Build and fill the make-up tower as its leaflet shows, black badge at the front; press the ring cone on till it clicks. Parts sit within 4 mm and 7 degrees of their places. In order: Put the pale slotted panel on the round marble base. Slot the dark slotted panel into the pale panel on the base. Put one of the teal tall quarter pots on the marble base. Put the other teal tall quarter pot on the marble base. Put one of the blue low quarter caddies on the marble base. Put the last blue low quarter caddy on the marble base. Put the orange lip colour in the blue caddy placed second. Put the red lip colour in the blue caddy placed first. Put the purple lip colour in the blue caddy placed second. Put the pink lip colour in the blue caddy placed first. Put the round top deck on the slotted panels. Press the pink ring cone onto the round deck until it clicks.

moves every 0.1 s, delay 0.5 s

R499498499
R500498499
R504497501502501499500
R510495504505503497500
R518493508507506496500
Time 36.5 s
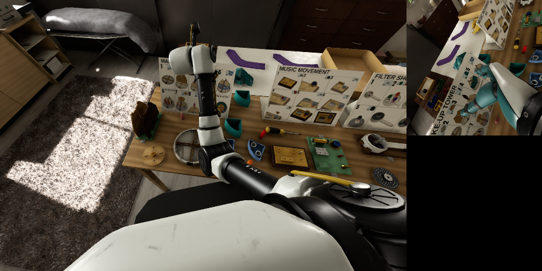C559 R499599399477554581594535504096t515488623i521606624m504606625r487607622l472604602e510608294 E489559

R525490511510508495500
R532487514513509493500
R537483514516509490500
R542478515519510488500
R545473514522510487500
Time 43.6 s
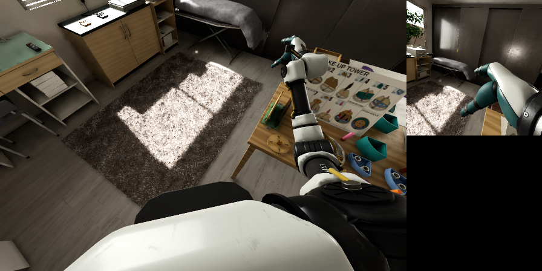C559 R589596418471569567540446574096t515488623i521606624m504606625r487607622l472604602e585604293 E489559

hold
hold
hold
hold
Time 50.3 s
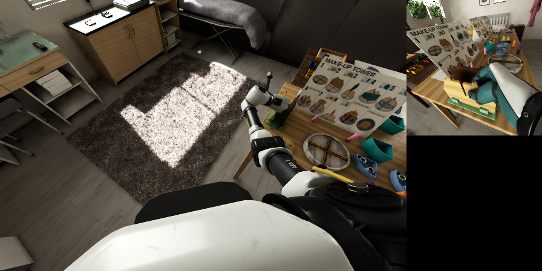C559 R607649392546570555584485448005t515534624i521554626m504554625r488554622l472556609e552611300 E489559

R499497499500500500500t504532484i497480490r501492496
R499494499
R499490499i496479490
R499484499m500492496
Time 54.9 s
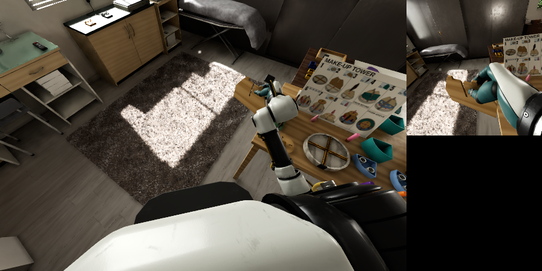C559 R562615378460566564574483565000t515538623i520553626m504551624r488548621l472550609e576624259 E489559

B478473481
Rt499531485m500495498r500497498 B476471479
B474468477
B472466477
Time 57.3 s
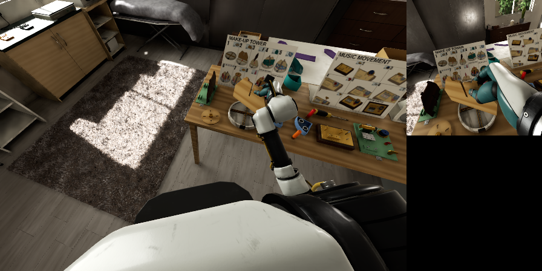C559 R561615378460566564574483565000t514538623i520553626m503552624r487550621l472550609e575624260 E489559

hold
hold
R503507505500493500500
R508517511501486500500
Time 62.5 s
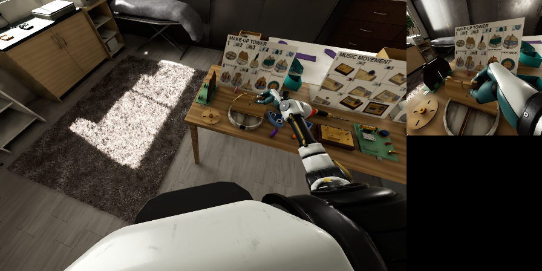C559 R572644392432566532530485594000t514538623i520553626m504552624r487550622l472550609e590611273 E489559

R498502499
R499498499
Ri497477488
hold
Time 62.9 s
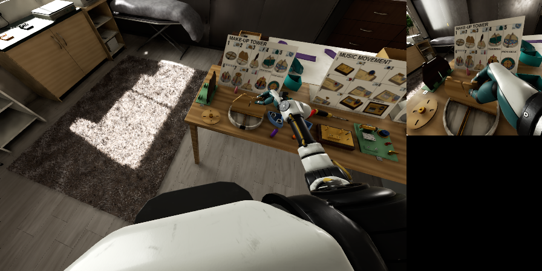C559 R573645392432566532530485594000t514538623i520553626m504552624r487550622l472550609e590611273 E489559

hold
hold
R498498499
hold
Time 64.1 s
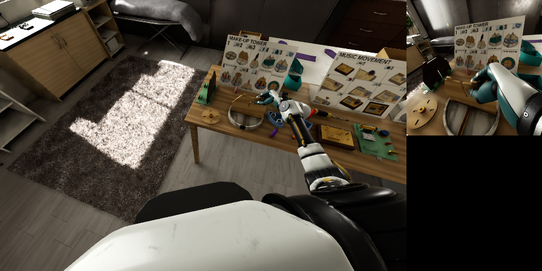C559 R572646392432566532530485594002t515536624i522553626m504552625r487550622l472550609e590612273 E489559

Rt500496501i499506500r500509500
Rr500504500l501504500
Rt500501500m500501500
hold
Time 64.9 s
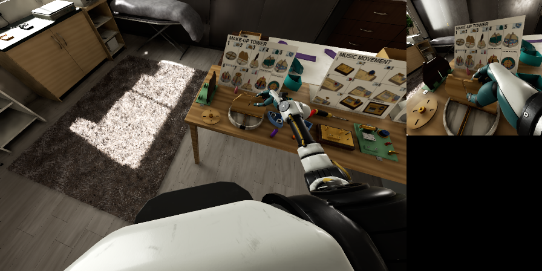C559 R572646392432566532530485594027t515526624i521568625m504567625r487568622l473570609e590612273 E489559

R501465498500503500500
R501466496499507500500
R502470494498512499500
R503475492497517499500
R503477490497521499500
R503477490497523499500
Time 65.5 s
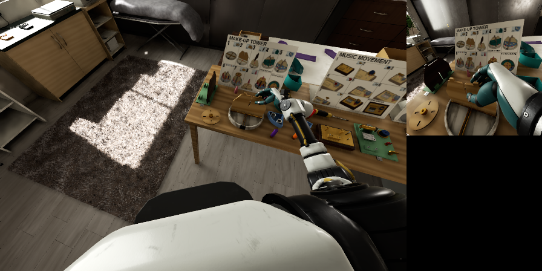C559 R573639392433566532530485594031t515524624i521570625m504570625r487570622l473572609e593609272 E489559

R503478491498522499500
R503480492498519500500
R503484494498516500500
R502487496498513499500
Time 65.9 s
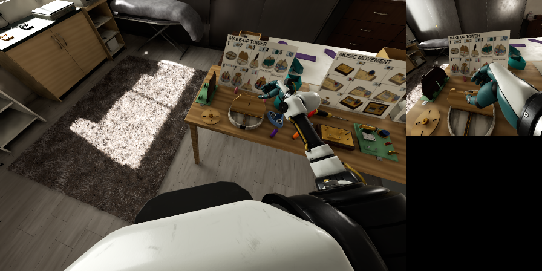C559 R575628390441569543548488587036t515521624i521572625m504572625r487573622l473574609e595610266 E489559

R500492497499508500500
hold
hold
hold
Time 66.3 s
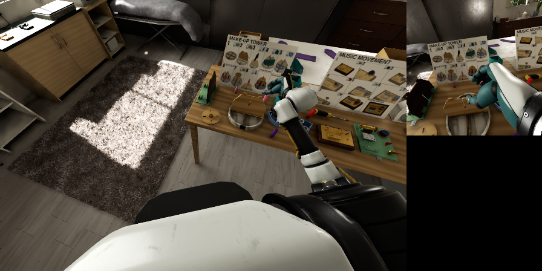C559 R577619387456571556571490569036t515521624i521572625m504572625r487573622l473574609e592613266 E489559

hold
hold
hold
R498499500
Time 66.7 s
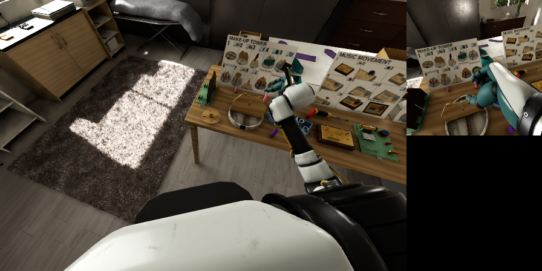C559 R578617386462571559578490562036t515521624i521572625m504572625r487573622l473574609e589614267 E489559

R498499501
hold
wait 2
B502502502
B509506507
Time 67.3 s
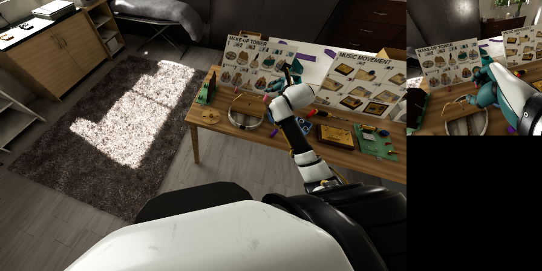C559 R578617386462571559578491562036t515521624i521572625m504572625r487573622l473574609e589615267 E489559

B518512515
B527519523
B534525529
B540529533
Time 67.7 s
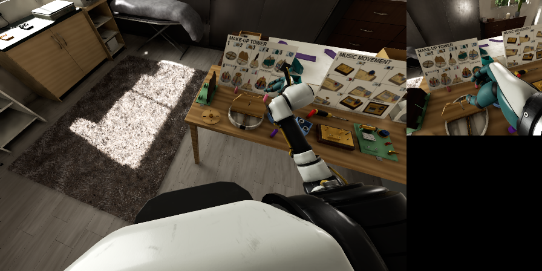C559 R578617386462571559578491562036t515521624i521572625m504572625r487573622l473574609e588615267 E489559

R498499500500500499500 B544532537
B545533538
B544532537
B541530535
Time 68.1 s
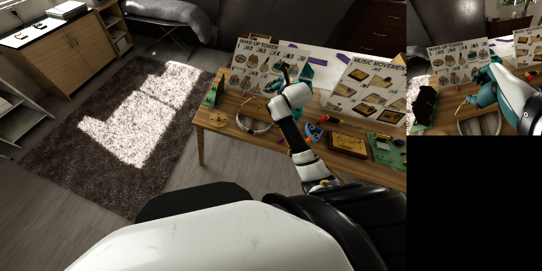C559 R577617387462571559578491562036t515521624i521572625m504572625r487573622l473574609e586615269 E489559

B536526531
B530521525
B522515518
B512509510
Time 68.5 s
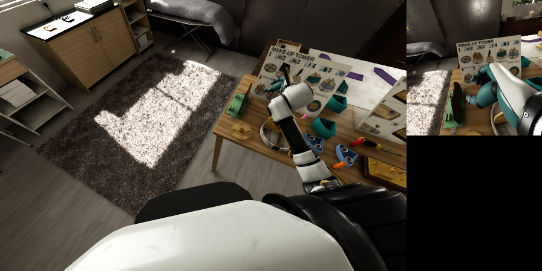C559 R578617386462572559578490562036t515521624i521572625m504572625r487573622l473574609e589615267 E489559

hold
hold
hold
hold
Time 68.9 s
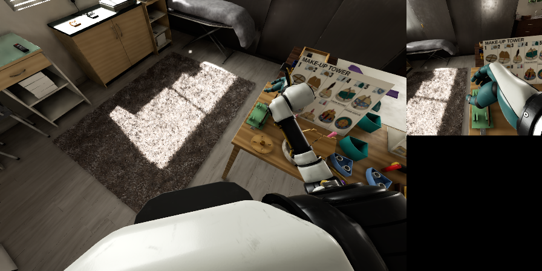C559 R579617385462572559578490562036t515521624i521572625m504572625r487573622l473574609e592614264 E489559

hold
hold
hold
hold
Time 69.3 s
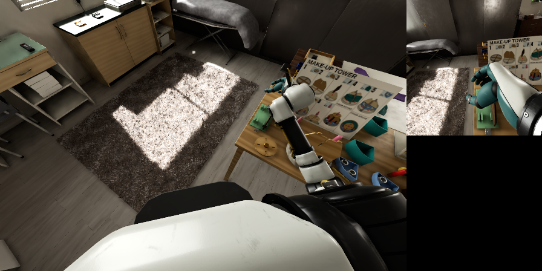C559 R578617386462571559578490562036t515521624i521572625m504572625r487573622l473574609e589614267 E489559

hold
R500500497499506500500
R501502495498513499500
R502504493498518499500
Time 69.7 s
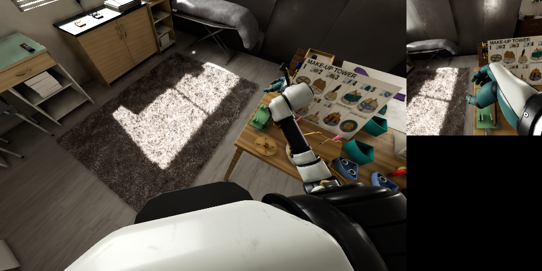C559 R578617386462572559578490562036t515521624i521572625m504572625r487573622l473574609e589615267 E489559

R503506492497522499500
R504508491496525499500
R505508491496526499500
R505508491496527498500
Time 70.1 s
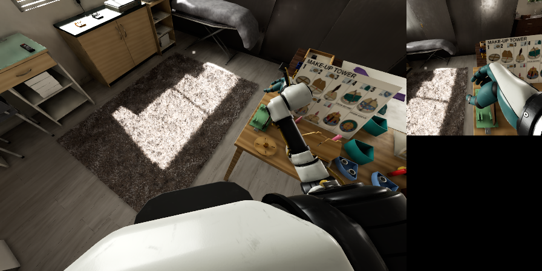C559 R578618385467572561583491556036t515521624i521572625m504572625r487573622l473574609e584617268 E489559

R505508492496527498500
R505508492496527499500
R505507492497527499500
R504506492497525498500
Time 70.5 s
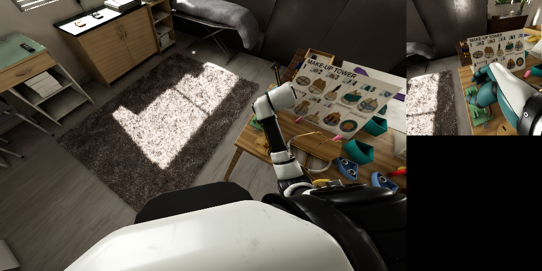C559 R582621382489576565596492525036t515521624i521572625m504572625r487573622l473574609e568624272 E489559

R504506493497522498500
R503505494497520499500
R503504495497517500500
R502503495498514500500
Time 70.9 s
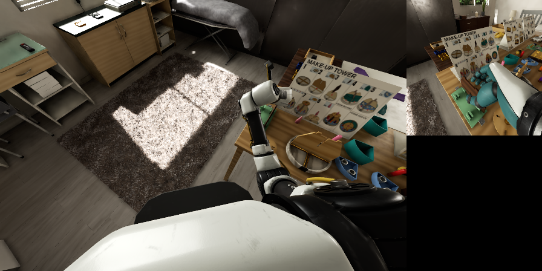C559 R585625378515579560599491488036t515521624i521572625m504572625r487573622l473574609e555624280 E489559

R502502496498511499500
R501500497499506499500
hold
hold
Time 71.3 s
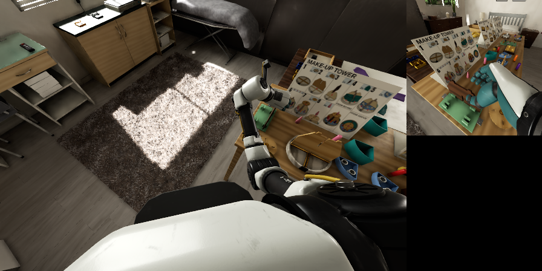C559 R588628375532581549591488460036t515521624i521572625m504572625r487573622l473574609e549621287 E489559

hold
hold
hold
hold
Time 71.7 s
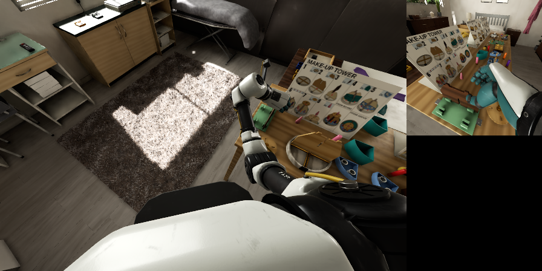C559 R589629374538581544586487451036t515521624i521572625m504572625r487573622l473574609e548620290 E489559

R500498499
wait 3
R504509503
R508520508500501500500
R511526511
R510525511
R508522508
R505518505
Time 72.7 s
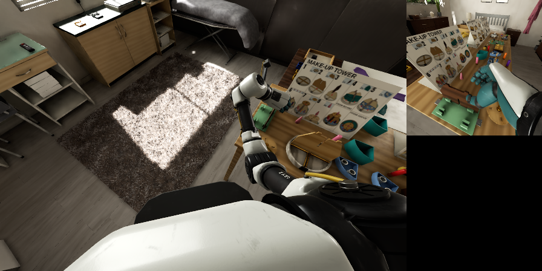C559 R589629375538581544586487451036t515521624i521572625m504572625r487573622l473574609e548619290 E489559

R502513502
R501511501
R500509500
R499507499500501501500
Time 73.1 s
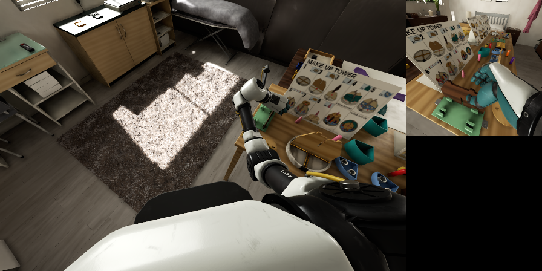C559 R594642380538582544586487451036t515521624i521572625m504572625r487573622l473574609e549618292 E489559

hold
R499499499500500500500
hold
hold
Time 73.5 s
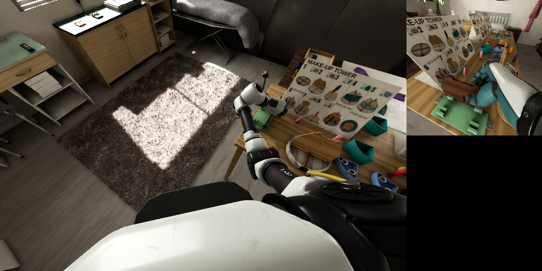C559 R595647381538581544586487451036t515521624i521572625m504572625r487573622l473574609e549618293 E489559

Rt500506500i500495500m500495500r500494500l500496500
hold
Rt500506500i500495500m500495500r500494500l500496500
Rt500505500i500495500m500495500r500494500l500495500
Rt500504500i500495500m500495500r500494500l500495500
Rt500504500i500495500m500495500r500494500l500495500
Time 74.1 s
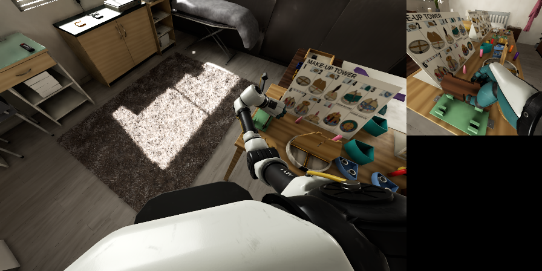C559 R595649381538582544586487450036t515521624i521572625m504572625r487573622l473574609e549617293 E489559

Rt500504500i500495500m500495500r500494500l500495500
Rt500505500i500495500m500495500r500494500l500495500
Rt500505500i500495500m500495500r500494500l500495500
Rt500505500i500495500m500495500r500494500l500494500
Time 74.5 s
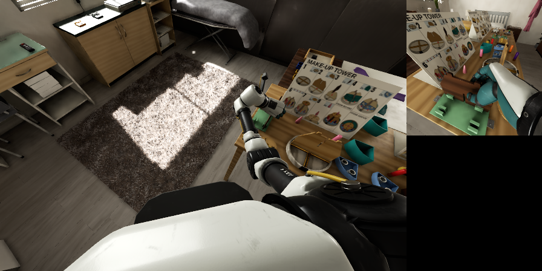C559 R595649381538582544586487450020t515529624i521564625m504564625r487564622l473568609e549617293 E489559

Rt500505500i500495500m500495500r500494500l500494500
Rt500505500i500494500m500495500l500494500
Rt500502499i499498499m500499499r500497499l500494500
Rt501515494i499492496m500497498r501497499
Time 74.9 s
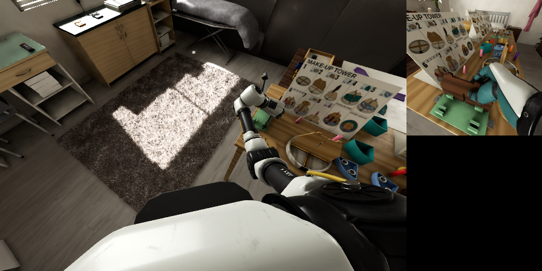C559 R595649381538582544586487450010t515534625i521559626m504559625r487557622l473562609e549617293 E489559

Rt503528487i498486493m501495496r501495498
Rt505536481i499481491m501492496r501495498
Rm501492496r501494497
Rt505533483m500491496
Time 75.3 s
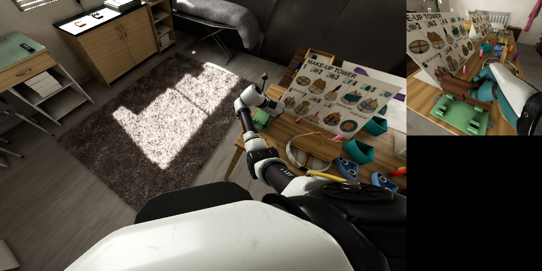C559 R595649381538582544586487450003t515536625i522555626m504554626r487552622l472555610e549617293 E489559

Rt504532483i503480491
R499493499
R499488499
R499480499i499481491
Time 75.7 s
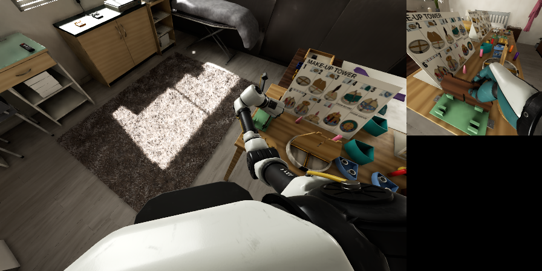C559 R595649381538582543586487450000t515539624i517555625m504554624r487551622l472552610e549617293 E489559

R499476498
R499476499
R499480499
R500487499t501531483i502478489r500499500
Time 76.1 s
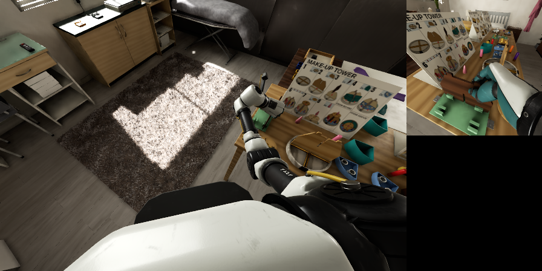C559 R595648381538582544586487450000t517539624i522554625m503553624r487551622l472552610e549617293 E489559

hold
hold
Rt499531484i500478490
R498497498501499500500
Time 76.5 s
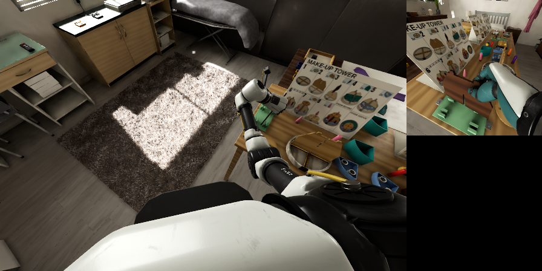C559 R595639381538582544586487450000t517540623i517556625m503552624r488547620l472552610e550617294 E489559

R496493496501494500500
R493489494501488499500
R490484491502482499500
R488481489502479499500
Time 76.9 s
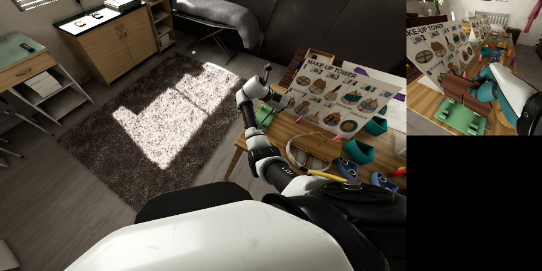C559 R595638381538582544586487450000t517540623i520556625m503552624r487549621l472552610e550617294 E489559

R487479488502476499500t498531484i499479490r501497499
R486478489502474499500
R487478489502474499500
R487478489502475499500
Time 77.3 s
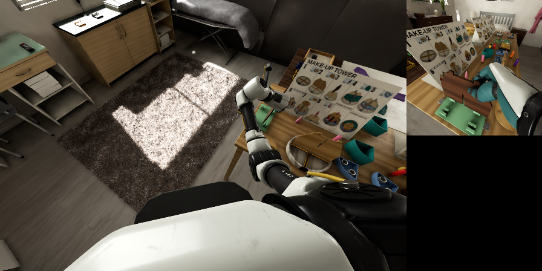C559 R593634379531581550592487464000t517540623i521556626m503552624r487549621l472552610e552621287 E489559

R487479490502476499500
R488481491502478499500t497531484
R490483493502481499500
R491486494502484499500
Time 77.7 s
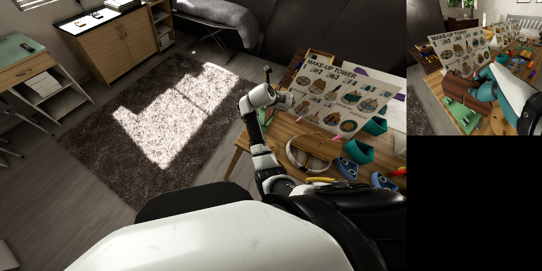C559 R587627376514579559599487494000t517540623i520556626m503552624r488549622l472552610e559626274 E489559

R492488495501486500500
R493490496501489500500
R495493497500494500500
Rt496531484
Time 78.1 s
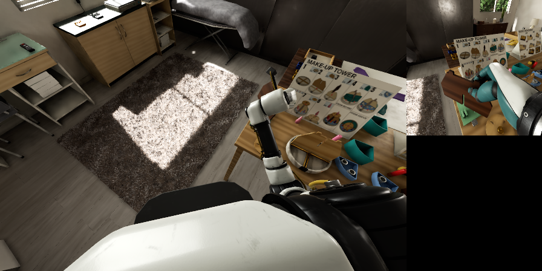C559 R581619372493578563594484530000t517540623i520556626m503552624r488549622l472552610e572625265 E489559

hold
hold
hold
hold
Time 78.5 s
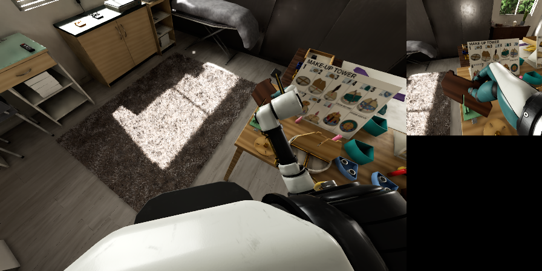C559 R578615371484577562589484543000t517540623i520556626m503552624r488549622l472552610e581621261 E489559

hold
hold
Rt495530484i499478490 B499497501
B497494502
